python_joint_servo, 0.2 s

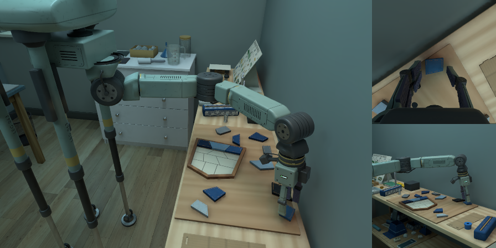R joints -19 89 86 72 96 85 157, 854 -207 50, 14 -8 -99, -51 -86 0, 58. Torso joints 571. Base. Camera 655 -728 608, -17 83 -53, 98 20 0
arm.servo_j([-0.324, 1.554, 1.494, 1.263, 1.674, 1.490, 2.737])
arm.gripper.move(0.058)
torso.move(0.571)
base.move(0.000, 0.000, 0.000)

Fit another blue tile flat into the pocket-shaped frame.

arm.servo_j([-0.321, 1.552, 1.496, 1.258, 1.676, 1.486, 2.738])
